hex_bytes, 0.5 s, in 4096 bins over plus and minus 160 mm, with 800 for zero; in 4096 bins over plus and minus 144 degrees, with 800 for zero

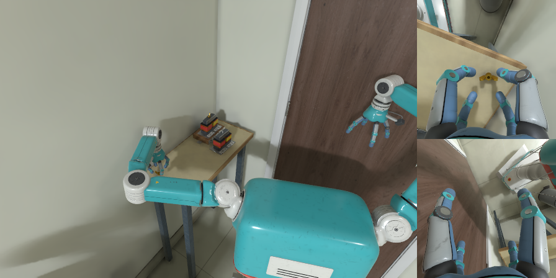R 643 679 876, 0 100 0, -97 0 22, 126, tips 0 -73 123, 72 0 123, 0 72 123, -72 0 123. L -245 943 938, 1 100 -1, -85 0 -52, 53, tips 0 32 123, 33 0 123, 0 -34 123, -34 0 123. Base. Camera 986, 0 63 78, 100 0 0

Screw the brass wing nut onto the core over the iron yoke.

8008008008008008000008008008008008008008008008008008008007C680D93880080080BB96800785800798800800800845800851800800800800800
